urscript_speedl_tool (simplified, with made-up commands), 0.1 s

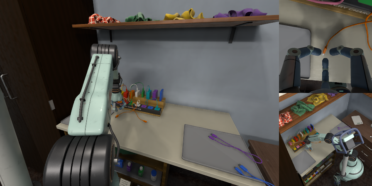R -166 497 825, 1 100 1, 76 0 -65, 24, tips 0 -20 132, 18 10 133, -17 10 132. Base. Camera 551, 0 40 92, 100 0 0

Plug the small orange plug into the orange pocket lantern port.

speedl(in_tool([-0.019, 0.004, -0.040, 0.02, 0.01, -0.94]), a=5)
rq_move(211)
set_thumb([0.000, 0.000, 0.000])
set_index([0.000, 0.000, 0.000])
set_middle([0.000, 0.000, 0.000])
set_base([0.000, 0.000, 0.00])
